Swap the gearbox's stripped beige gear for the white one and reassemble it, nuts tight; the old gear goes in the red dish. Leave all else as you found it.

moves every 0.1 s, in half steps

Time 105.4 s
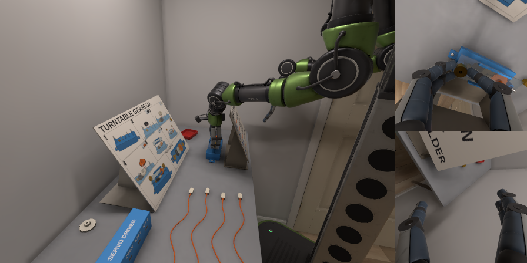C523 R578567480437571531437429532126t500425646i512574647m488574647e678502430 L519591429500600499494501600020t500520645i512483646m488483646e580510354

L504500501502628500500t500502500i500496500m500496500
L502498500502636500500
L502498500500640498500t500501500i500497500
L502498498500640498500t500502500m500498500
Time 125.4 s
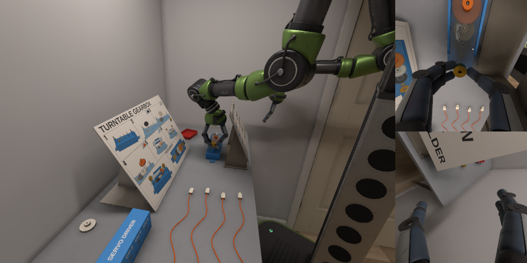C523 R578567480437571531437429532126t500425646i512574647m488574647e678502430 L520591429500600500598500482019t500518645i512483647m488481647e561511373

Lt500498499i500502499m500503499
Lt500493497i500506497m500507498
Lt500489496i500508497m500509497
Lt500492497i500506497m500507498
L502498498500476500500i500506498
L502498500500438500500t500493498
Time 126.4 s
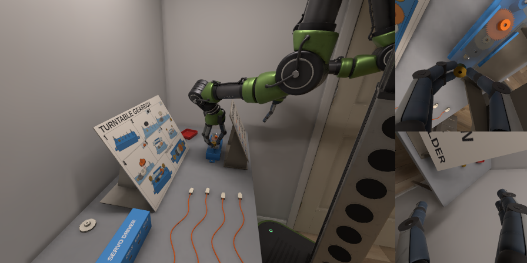C523 R578567480437571531437429532126t500425646i512574647m488574647e678502430 L519591429500600499586501550016t500517645i512484646m488484646e566511368

L500498500502382500500i500507498m500508498
L500498500502382500500t500489495i500508497m500509497
L498498500502382500500t500489496
L498498500502380502500
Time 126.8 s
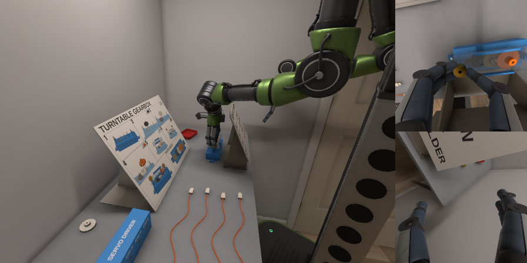C523 R578567480437571531437429532126t500425646i512574647m488574647e678502430 L519591429501600499542500591015t500516644i512485646m488484646e575511360

L498498498500382502500m500509497
L498498498500384502500
L498498498502406502500
L500498498502442502500
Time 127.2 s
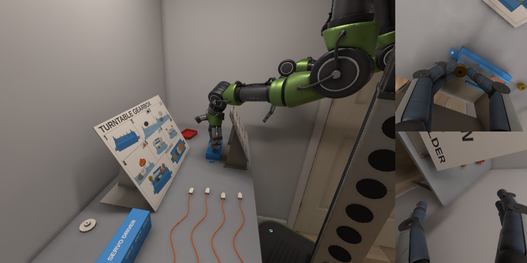C523 R578567480437571531437429532126t500425646i512574647m488574647e678502430 L519591429502600500472501596015t500517645i512485646m488485646e580510354

hold
hold
L500498498500500502500
hold
L500498498500502502500t500494498i500504499m500504499
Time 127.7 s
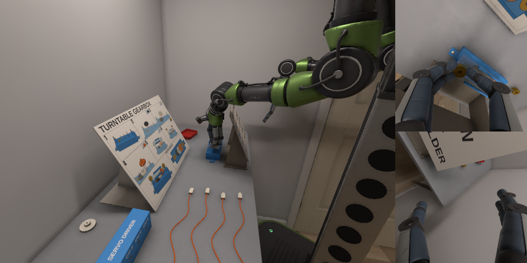C523 R578567480437571531437429532126t500425646i512574647m488574647e678502430 L519591429501600500466500594015t500517645i512485646m488485646e581510352

L500498498500504500500t500501500i500501500m500501500
L500500498500526500500t500502500i500498500m500499500
L500500498500562500500t500503500i500497500m500497500
L502500498500596500500t500503500i500496500m500496500
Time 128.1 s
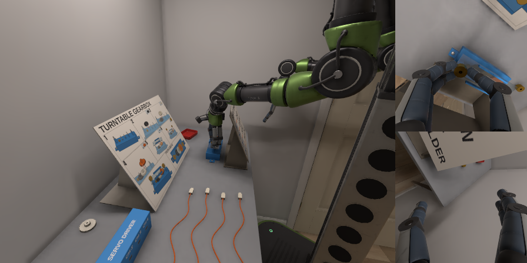C523 R578567480437571531437429531126t500425646i512574647m488574647e678502430 L519591429500600499479501598019t500520645i512483646m488483646e581510354

L502500500500620500500
L502498500502632498500
L502498500502638498500t500501500i500498500m500498500
L502498498500640498500t500501500i500498500m500498500
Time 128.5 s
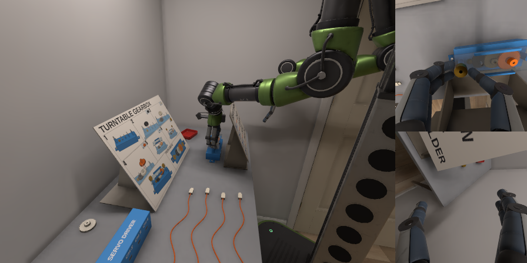C523 R578567480437571531437429532126t500425646i512574647m488574647e678502430 L519591429500600500550501586025t500522645i512480646m488480646e574511361

L502498498500640498500t500501500i500498500m500498500
L502498498498642498500t500501500i500498500
L500498498498642500500m500499500
L501498496498630500500
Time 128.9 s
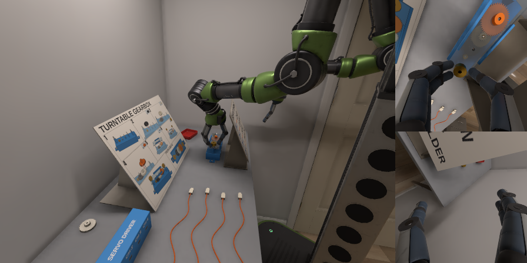C523 R578567480437571531437429532126t500425646i512574647m488574647e678502430 L520591429499600500595500531028t500523645i512478646m488478646e564511369

L501498496498590500500
hold
hold
L502498498498502500500
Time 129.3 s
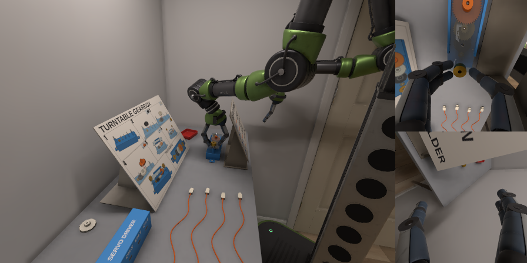C523 R578567480437571531436429532126t500425646i512574647m488574647e678502430 L520591429500600500598500482028t500523645i512478646m488478646e561511373

hold
Lt500496500i500504500m500505500
Li500509500
Li500504500
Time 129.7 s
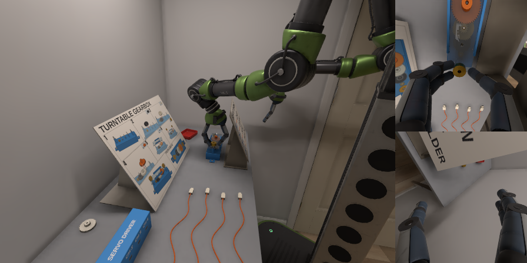C523 R578567480437571531437429532126t500425646i512574647m488574647e678502430 L520591428500600500598500482023t500521645i512480646m488481647e561511373

Lt500496500i500501500m500505500
Lt500496500i500498500m500505500
Lt500496500
Lt500499499i500502499m500502499
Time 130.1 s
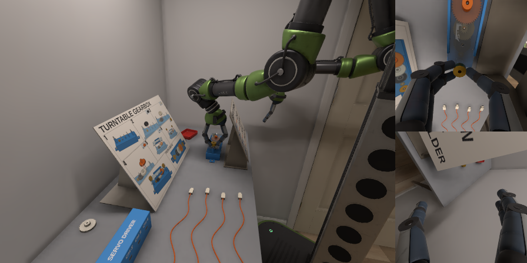C523 R578567480437571531437429532126t500425646i512574647m488574647e678502430 L520591429500600499598500482017t500517645i512481646m488484647e561511373

Lt500496498i500506498m500505498
Lt500492496i500509497m500508496
Lt500493497i500507498m500508497
L500498498500492500500
L502498500500458500500t500494498m500506498
L502498500500420500500
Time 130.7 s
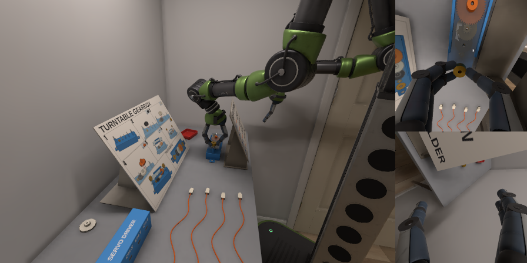C523 R578567480437571531436429532126t500425646i512574647m488574647e678502430 L520591429500600499599500488015t500516644i512483646m488485646e561511373

L502498500500394500500i500505499
L500498500502384500500
L500498502502382500500
L500498500502382500500t500492497i500506498m500507497
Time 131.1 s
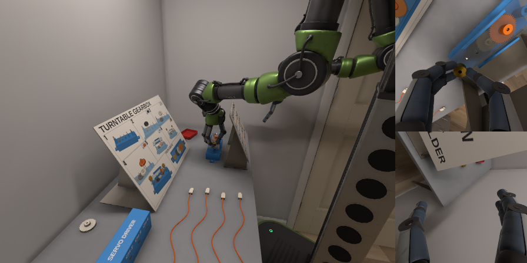C523 R578567480437571531437429532126t500425646i512574647m488574647e678502430 L520591429500600499582500558015t500516644i512483646m488485646e567512367

L500498500502382500500t500491497i500507498m500508497
L498498500502382500500t500492497i500506498m500507497
L498498500500382500500t500491497m500508498
L498498500500382502500t500489496i500507498m500509497
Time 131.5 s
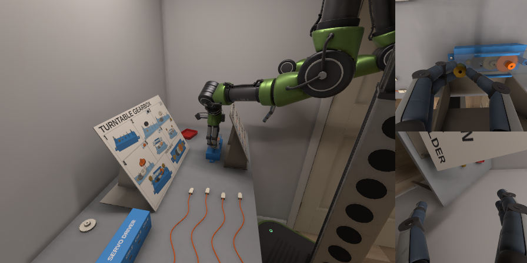C523 R578567480437571531437429532126t500425646i512574647m488574647e678502430 L519591429501600499526500597015t500516644i512484646m488485646e576511359

L498500498500384502500
L498500498502392502500m500508497
L498498498502424502500
L500498498502460502500
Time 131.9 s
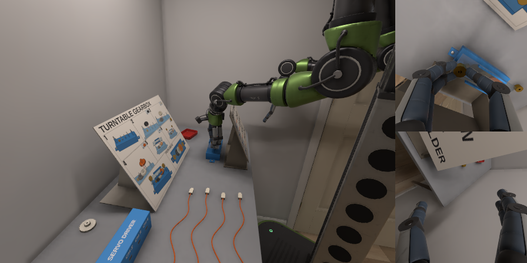C523 R578567480437571531437429532126t500425646i512574647m488574647e678502430 L519591429501600500469500595014t500516644i512484646m488486646e581510353

hold
Lt500491497i500506498m500507497
Lt500493498i500504499m500505498
Lt500495499i500503499m500504499
L500500498500504500500t500498500i500501500m500501500
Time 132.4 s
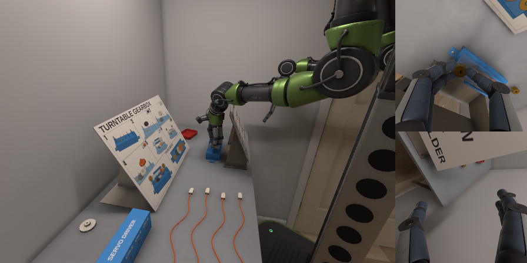C523 R578567480437571531437429532126t500425646i512574647m488574647e678502430 L519591429501600500467500594015t500517645i512484646m488485646e581510352

L500500498500512500500t500500499i500499500m500499500
L500500498498544500500t500502500i500498500m500498500
L502500498500578500500t500503500i500497500m500497500
L502500498500608500500t500503500i500496500m500496500
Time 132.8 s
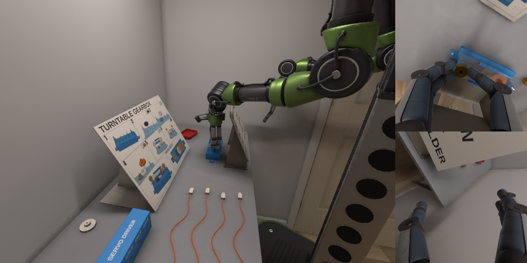C523 R578567480437571531437429531126t500425646i512574647m488574647e678502430 L519591429501600499495501600021t500520645i512481646m488483646e580510354

L502500500502626500500
L502498500502636500500t500501499
L502498500502640498500m500497500
L502498500500642498500t500501500i500499500
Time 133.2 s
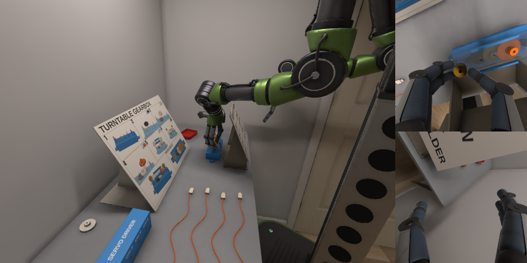C523 R578567480437571531437429531126t500425646i512574647m488574647e678502430 L520591429499600500567500574025t500521644i512479646m488480646e573511362

L500498498498640498500t500502501
L500498498498640500500i500499500m500498500
L501498496498640500500m500499500
L503498496498612500500
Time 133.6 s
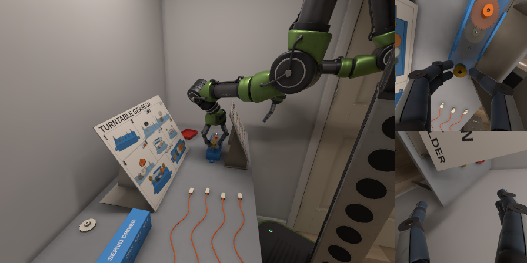C523 R578567480437571531436429532126t500425646i512574647m488574647e678502430 L520591429499600501600501501028t500523645i512478646m488478647e564511370

L503498496498568498500
hold
hold
hold
Lm500501500
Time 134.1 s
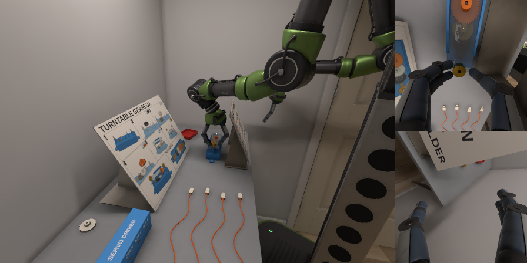C523 R578567480437571531437429532126t500425646i512574647m488574647e678502430 L520591428501600500598499482028t500523645i512478646m488478647e561511373

Lt500495500i500505500m500505500
hold
Lm500505500
Lt500495500i500502500m500505500
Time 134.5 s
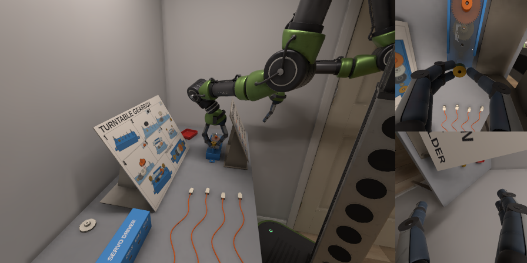C523 R578567480437571531436429532126t500425646i512574647m488574647e678502430 L520591429500600500598500482020t500519645i512481647m488482647e561511373

Lt500495500i500499500m500505500
Lt500497499i500503499m500503499
Lt500493497i500507498m500506498
Lt500491496i500510497m500508497
L500500500500476502500t500493497i500508498m500507497
L500498502500438502500t500492497i500509498m500508497
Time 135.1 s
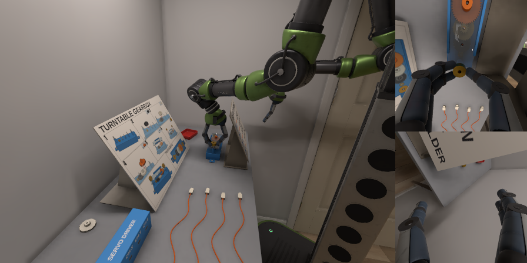C523 R578567480437571531436429532126t500425646i512574647m488574647e678502430 L520591428500600500598500482016t500516645i512482646m488483647e561511373

L500498502500404502500
L502498502500388500500t500491497
L500498502500382500500
L500498502502382500500t500490496
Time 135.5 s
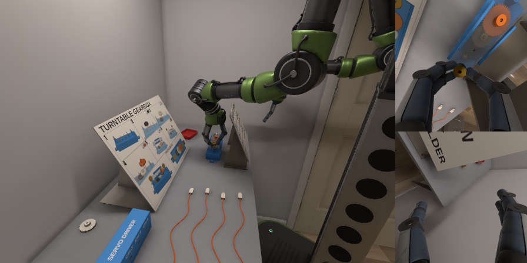C523 R578567480437571531437429531126t500425646i512574647m488574647e678502430 L520591429500600499591501542016t500517645i512483647m488484646e566511368

L500498500502382500500i500508497m500508497
L498498500502382500500
L498498500502382500500
L498498500500382500500t500489496i500509497m500509497
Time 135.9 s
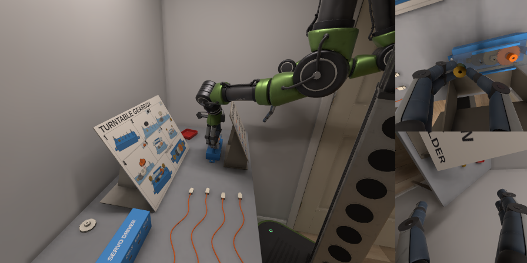C523 R578567480437571531437429532126t500425646i512574647m488574647e678502430 L519591429501600499542501591016t500517645i512483646m488484646e575511360

L498498500500382502500t500488496
L498498498500384502500t500488495
L498498498502406502500
L498498498504444503500
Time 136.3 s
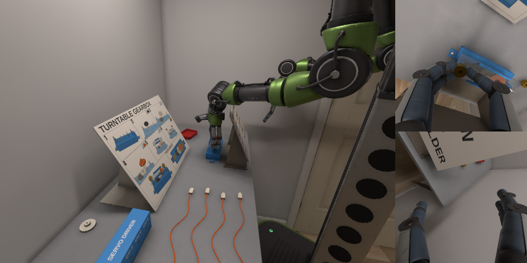C523 R578567480437571531437429532126t500425646i512574647m488574647e678502430 L519591429501600499476501597015t500517645i512484646m488485646e580510354

hold
hold
hold
hold
L500498498498504500500t500494498i500505498m500505498
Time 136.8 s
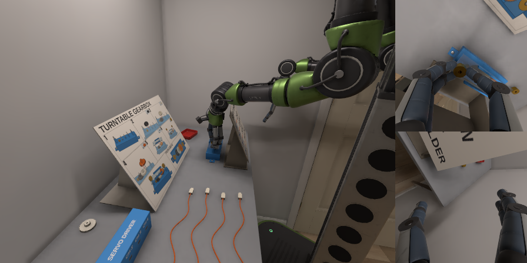C523 R578567480437571531437429532126t500425646i512574647m488574647e678502430 L519591429500600500467500594015t500517645i512483647m488485646e581510352

L500498498498512500500t500501500i500501500m500501500
L500500498498544500500t500501500i500498500m500498500
L500500498500578500500t500503500i500497500m500497500
L502500498500610500500t500503500i500496500m500496500
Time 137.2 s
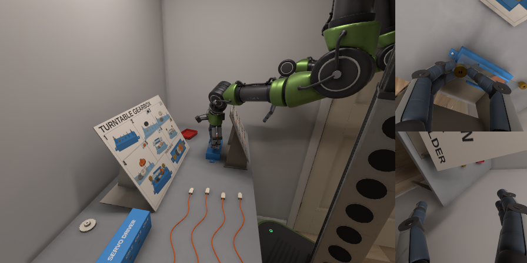C523 R578567480437571531437429531126t500425646i512574647m488574647e678502430 L519591429500600499486501599019t500519645i512482647m488483646e580510354

L504500501502628498500t500503500i500496500m500496500
L504498501502636498500
L502498500500640498500m500497500
L502498498500640498500t500501500i500499500
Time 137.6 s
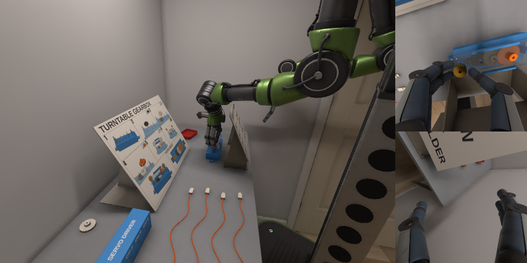C523 R578567480437571531437429531126t500425646i512574647m488574647e678502430 L519591429499600500559500581026t500522645i512478647m488479647e573511362

L501498496498640500500t500501500
L503498496498640498500t500501500m500499500
L503498496498640500500
L503498496496612497500t500501500
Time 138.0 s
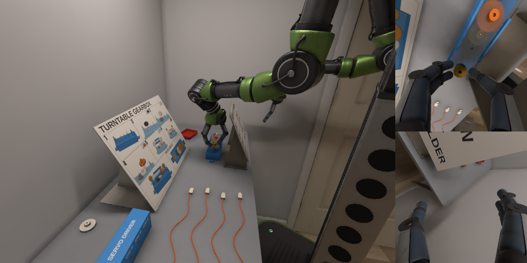C523 R578567480437571531436429532126t500425646i512574647m488574647e678502430 L519591429499600501599501512028t500523645i512478647m488478647e564511370

L503500496496568497500
hold
hold
hold
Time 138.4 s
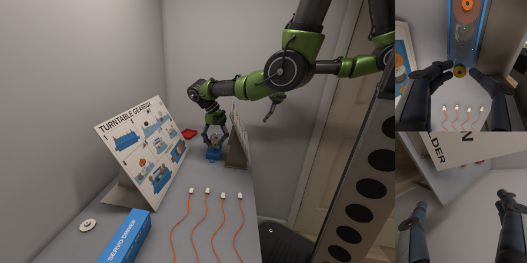C523 R578567480437571531436429532126t500425646i512574647m488574647e678502430 L520591429500600500598500482029t500524645i512478647m488478647e561511373

L500498498i500501500m500501500
Lt500491500i500505500m500505500
hold
Lt500496500i500505500m500505500
Lt500499500i500505500m500505500
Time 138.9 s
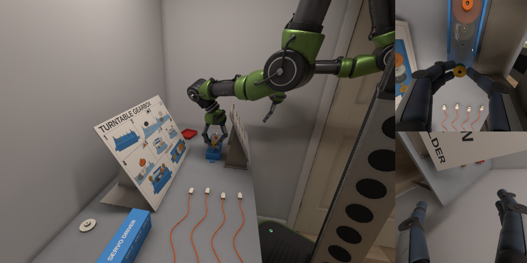C523 R578567480437571531437429532126t500425646i512574647m488574647e678502430 L520591429500600499598499482019t500517645i512481647m488481647e561511374

Lt500499500i500501500m500501500
Lt500493498i500504499m500504499
Lt500488496i500507497m500507497
Lt500486494i500509496m500509496
L502500498500476502500t500491497i500506498m500506498
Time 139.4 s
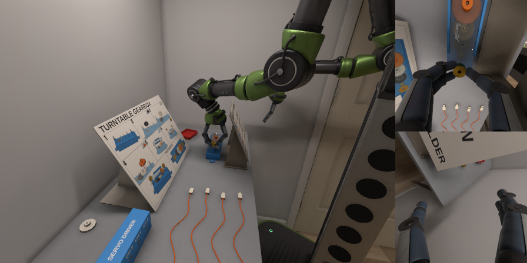C523 R578567480437571531437429532126t500425646i512574647m488574647e678502430 L520591429500600499598500482015t500516645i512484646m488483646e561511374

L500498500502440502500i500506498
L500498500502406502500
L500498500502388500500t500492497
L500498500500382500500t500491497i500507498m500506498
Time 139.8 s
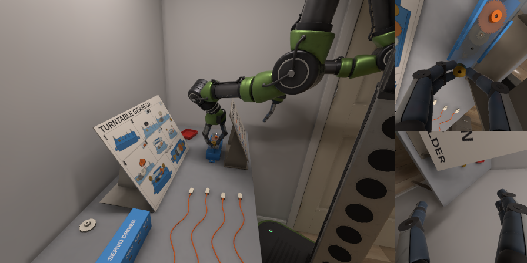C523 R578567480437571531437429532126t500425646i512574647m488574647e678502430 L520591429500600499594501534015t500516645i512484646m488484646e565511369

L500498500500380500500t500489495i500508497m500507497
L498498500500380500500t500488495i500509497m500508497
L498498500502382500500
L498498500502382500500
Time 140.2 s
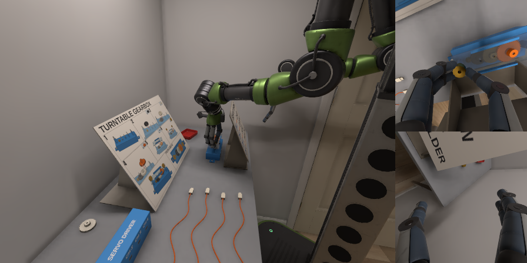C523 R578567480437571531437429532126t500425646i512574647m488574647e678502430 L519591429501600498557501582014t500515645i512484646m488484646e573511362

L498498498502382502500
L498498498502382502500
L499500496500384502500
L498500498502406502500
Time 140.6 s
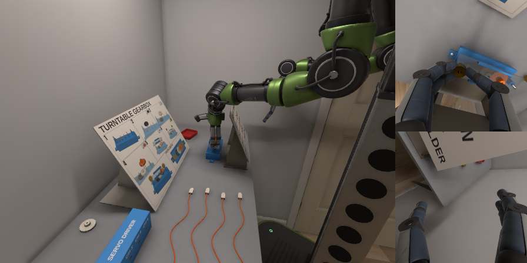C523 R578567480437571531437429532126t500425646i512574647m488574647e678502430 L519591429502600499483501599014t500515645i512484646m488484646e580510355

L500500498502442502500
L500498498
Lt500491497i500507497m500506498
Lt500493498i500506498m500504499
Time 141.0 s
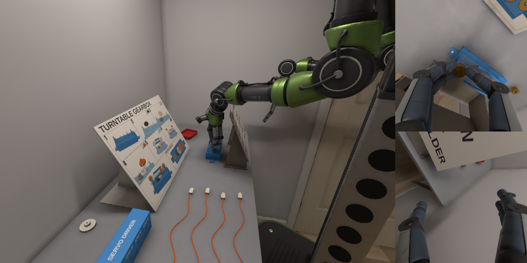C523 R578567480437571531437429531126t500425646i512574647m488574647e678502430 L519591429501600500467500594014t500515645i512484646m488484646e581510353

L500500498t500492497m500505498
Lt500496498i500503499m500503499
L500500498500504500500t500499500i500501500m500501500
L500500498500526500500t500501500i500499500m500499500
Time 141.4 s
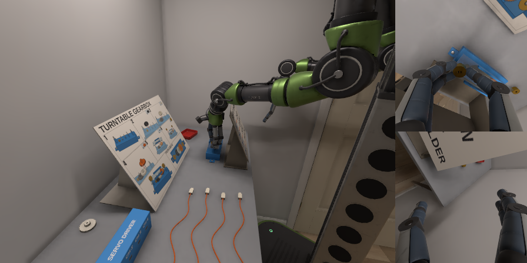C523 R578567480437571531437429532126t500425646i512574647m488574647e678502430 L519591429501600500468500595016t500517645i512483647m488484646e581510353

L502500498500562500500t500502500i500497500m500497500
L502500498500596500500t500503500i500496500m500496500
L502498498500620500500t500505500i500495500m500494500
L502498500502632500500t500505500m500496500
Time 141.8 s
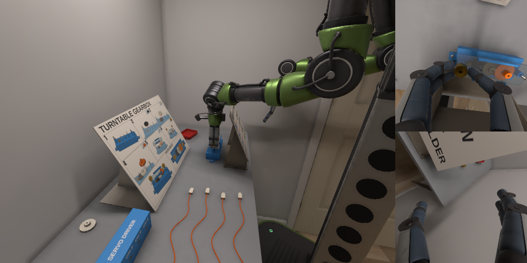C523 R578567480437571531437429531126t500425646i512574647m488574647e678502430 L519591429500600499512501599023t500520645i512480647m488480646e579511357

L502498500502638498500
L502498500500640498500
L502498498498642498500
L502498498498642500500
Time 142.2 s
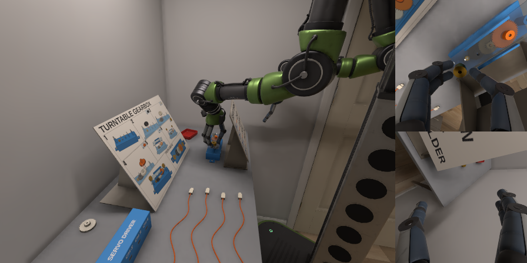C523 R578567480437571531437429532126t500425646i512574647m488574647e678502430 L520591429499600500587501550029t500524645i512478647m488478646e569512365

L501498496498642500500
L501498496498630498500
L501498496498590498500
hold
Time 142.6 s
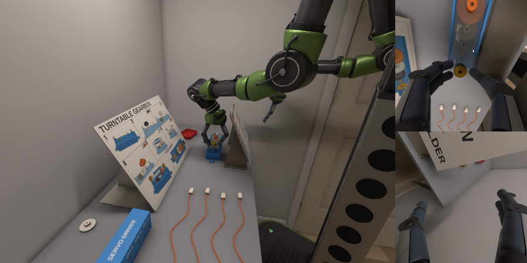C523 R578567480437571531436429532126t500425646i512574647m488574647e678502430 L520591429500600500599500484029t500524645i512478647m488478646e562511372

hold
hold
hold
Lt500495500i500505500m500504500
Lt500490500
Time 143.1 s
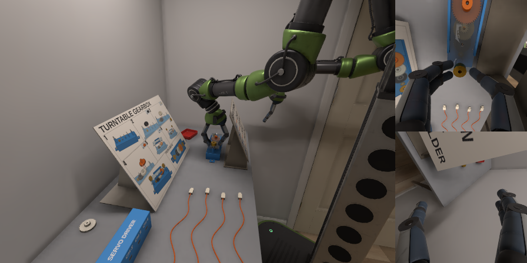C523 R578567480437571531437429532126t500425646i512574647m488574647e678502430 L520591428500600500598500482029t500524645i512478647m488478646e561511373

Lt500495500i500505500m500504500
Lt500495500i500505500m500504500
Lt500500499i500505500m500504500
Lt500499500i500500499m500504500
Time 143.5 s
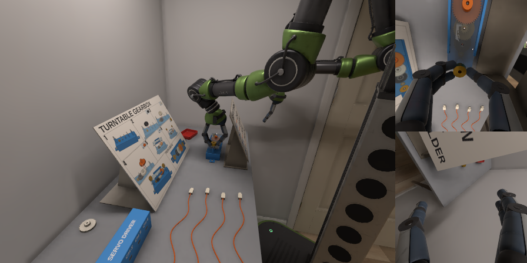C523 R578567480437571531437429532126t500425646i512574647m488574647e678502430 L520591429500600500598500482018t500517646i512483647m488482646e561511373

Lt500496499i500503499m500501500
Lt500491497i500506497m500504498
Lt500488495i500509497m500507497
Lt500491497i500508498m500506498
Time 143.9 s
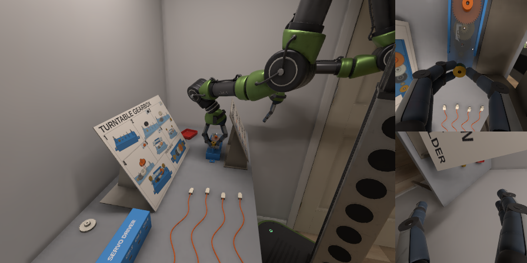C523 R578567480437571531437429532126t500425646i512574647m488574647e678502430 L520591429500600500598500482015t500516645i512484646m488483646e561511373

L502498500500492500500m500506498
L502498500500458500500i500508497
L502498500500422500500
L500500500500394500500t500492497
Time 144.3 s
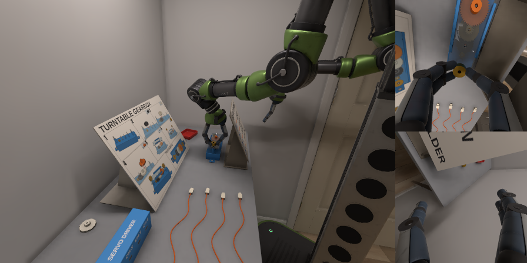C523 R578567480437571531436429532126t500425646i512574647m488574647e678502430 L520591429500600499600500501015t500516645i512484646m488484646e562511372

L500498500500384500500
L500498500500382500500t500490496i500509497m500507497
L500498500502382500500t500489496i500510497m500508497
L500500500502382500500t500488495
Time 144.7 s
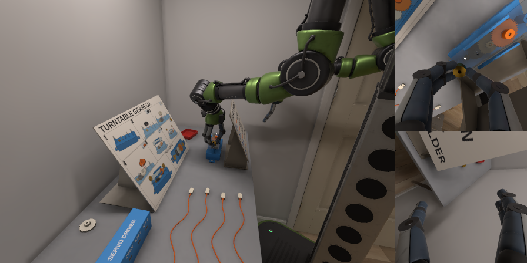C523 R578567480437571531437429532126t500425646i512574647m488574647e678502430 L519591429501600499576500564014t500516645i512484646m488484646e569512365

L500500500502382502500
L498498500500382502500
L498498498500382502500
L498498498500384502500
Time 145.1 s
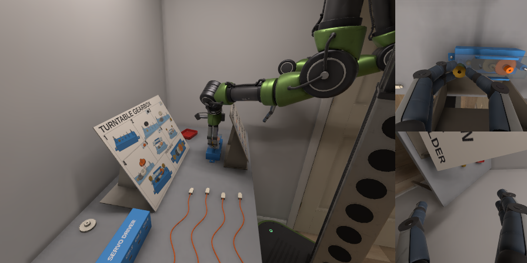C523 R578567480437571531437429532126t500425646i512574647m488574647e678502430 L519591429501600499526501597014t500515645i512484647m488484646e577511358

L498500498502392502500
L500500498502424502500
L500500498
hold
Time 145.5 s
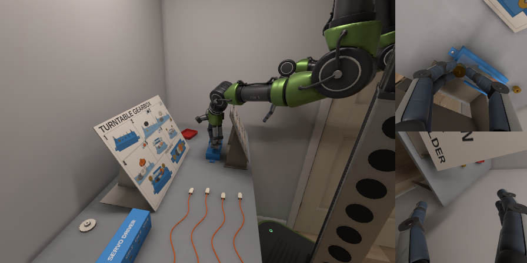C523 R578567480437571531437429532126t500425646i512574647m488574647e678502430 L519591429501600500468500595014t500515645i512484647m488484646e581510353

L500498498500498502500
hold
hold
hold
